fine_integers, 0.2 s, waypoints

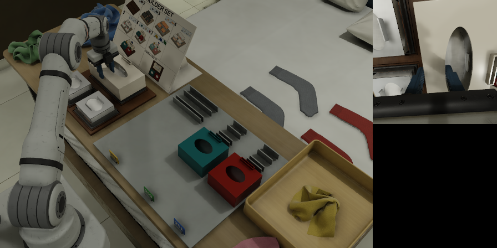R 550 500 100, 0 0 -100, 100 2 0, 40. Camera 32 -579 1145, 43 49 -76, 76 -66 0
54996,50014,10011,-22041,-22376,75,4000

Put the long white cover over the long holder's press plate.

55019,50032,8739,-22060,-22389,25,2907
